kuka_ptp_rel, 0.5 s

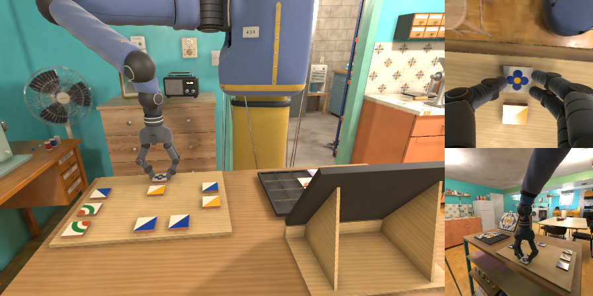R joints 96 58 -125 127 -64 -16 50, 529 -343 893, 1 0 -100, -25 97 0, 38, tips 0 -31 176, 15 30 178, -15 29 178. Torso joints 828. Camera 1231 0 1296, -91 -15 -39, -16 99 -2

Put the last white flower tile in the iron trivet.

PTP_REL {A1 -0.15, A2 -0.04, A3 0.00, A4 -0.09, A5 0.09, A6 -0.09, A7 -0.07}
GRIP(24.3)
SET_thumb({thumb_x 0.0, thumb_y 4.9, thumb_z -0.9})
SET_index({index_x 0.0, index_y -5.2, index_z -0.9})
SET_middle({middle_x 0.0, middle_y -4.8, middle_z -1.0})
